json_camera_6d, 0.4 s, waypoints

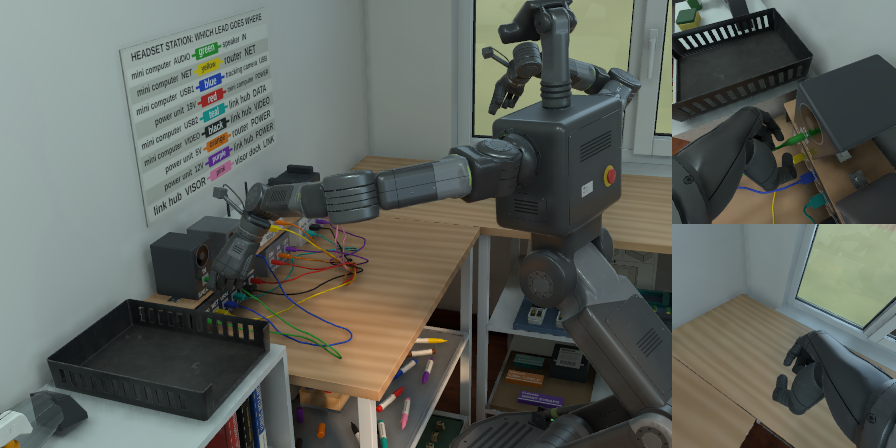R 436 -311 2221, -35 83 43, 20 -39 90, 6, tips 18 32 107, 18 63 107, 7 44 74, -10 40 66, -21 39 59. L -259 132 1770, -26 64 73, 42 -60 68, 11, tips 18 -29 108, 18 -65 107, 6 -43 70, -10 -41 63, -21 -39 58. Base. Camera 907, -6 -92 -38
{"right": {"position": [0.436, -0.311, 2.221], "rotation": [-0.916, -0.401, 0.028, 0.197, -0.388, 0.900], "gripper": 0.006, "thumb": [0.018, 0.032, 0.107], "index": [0.018, 0.063, 0.107], "middle": [0.007, 0.044, 0.074], "ring": [-0.010, 0.040, 0.066], "little": [-0.021, 0.039, 0.059]}, "left": {"position": [-0.259, 0.132, 1.770], "rotation": [-0.869, -0.482, 0.112, 0.422, -0.601, 0.679], "gripper": 0.011, "thumb": [0.018, -0.029, 0.108], "index": [0.018, -0.065, 0.107], "middle": [0.006, -0.043, 0.070], "ring": [-0.010, -0.041, 0.063], "little": [-0.021, -0.039, 0.058]}, "base": [0.000, 0.000, 0.000]}

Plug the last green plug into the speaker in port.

{"right": {"position": [0.435, -0.311, 2.221], "rotation": [-0.913, -0.405, 0.036, 0.203, -0.377, 0.904], "gripper": 0.007, "thumb": [0.018, 0.031, 0.106], "index": [0.018, 0.063, 0.107], "middle": [0.007, 0.044, 0.074], "ring": [-0.010, 0.040, 0.065], "little": [-0.021, 0.039, 0.059]}, "left": {"position": [-0.257, 0.124, 1.764], "rotation": [-0.869, -0.482, 0.112, 0.421, -0.601, 0.679], "gripper": 0.008, "thumb": [0.018, -0.030, 0.107], "index": [0.017, -0.065, 0.108], "middle": [0.006, -0.043, 0.074], "ring": [-0.010, -0.040, 0.066], "little": [-0.021, -0.039, 0.060]}, "base": [0.000, 0.000, -0.001]}
